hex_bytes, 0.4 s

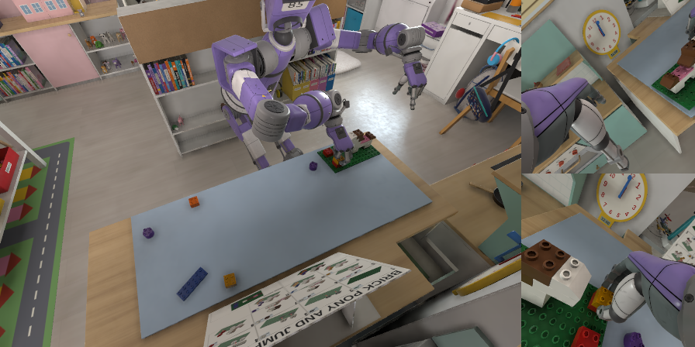R 270 697 644, 1 100 0, 40 -1 -92, 30, tips 15 22 124, 24 67 126, 7 68 124, -11 43 56. L 551 592 856, 0 100 0, -26 0 97, 71, tips 15 12 123, 15 -104 124, 6 -44 74, -10 -41 66. Base. Camera 753, -4 77 64, 100 5 0

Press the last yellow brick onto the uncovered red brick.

80E80264D8008008007687FF78680280589880180088A80E80D7EF846800800800800800800422800800800800800800800800800800800800800800800
